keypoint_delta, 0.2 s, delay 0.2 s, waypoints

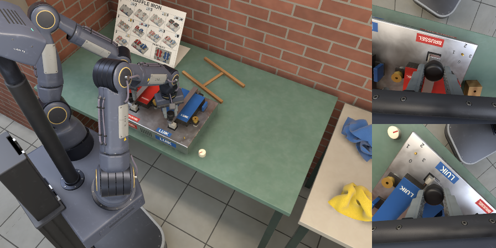R -81 1100 914, 0 100 0, -96 0 -28, 34. L -264 1100 1019, 0 100 0, -93 0 37, 34. Base. Camera 2096, -1 79 61, 100 1 0

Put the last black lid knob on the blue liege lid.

R500501500508499458494499543 L499501500522500538480499462 B500500499
